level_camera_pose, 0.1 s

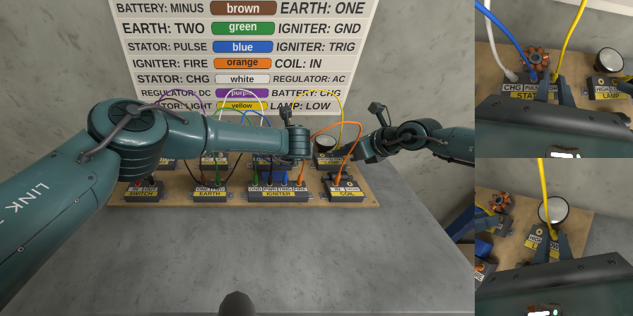R 299 409 514, -36 71 61, 86 0 50, 17. L 140 410 514, 13 68 72, 99 0 -17, 17. Base. Head 0 40. Camera 468, 0 64 76, 100 0 0
R575602378464571561586500550017 L535602378513568572599500483017 B500500500 E500500

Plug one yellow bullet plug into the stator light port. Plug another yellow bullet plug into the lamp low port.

R577597376 L534598375513568572599500483017
